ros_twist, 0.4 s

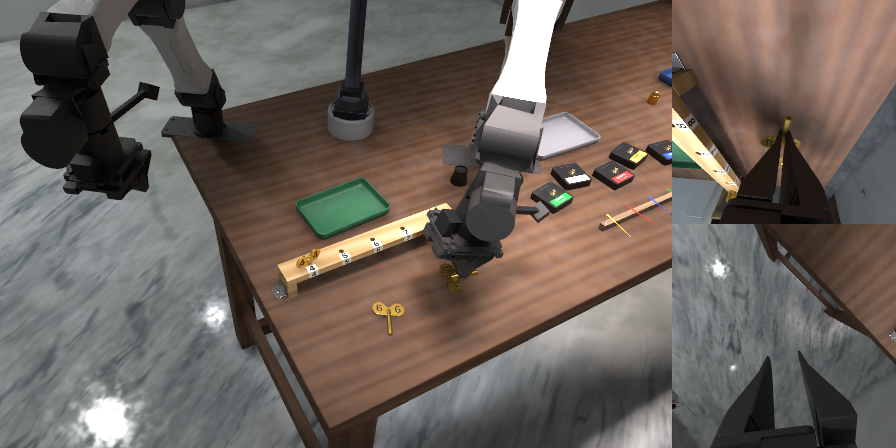R 398 -293 128, -3 1 -100, 2 100 1, 35. L 413 234 37, 11 -28 -96, 91 41 -2, 6. Camera 992 107 674, -71 -10 -70, -15 99 2

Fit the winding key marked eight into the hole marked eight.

right_twist: {linear: {x: -0.025, y: 0.163, z: 0.042}, angular: {x: 0.51, y: -0.03, z: 0.04}}
right_gripper: {position: 0.034}
left_twist: {linear: {x: -0.044, y: -0.192, z: 0.092}, angular: {x: -0.62, y: -0.05, z: 0.20}}
left_gripper: {position: 0.000}
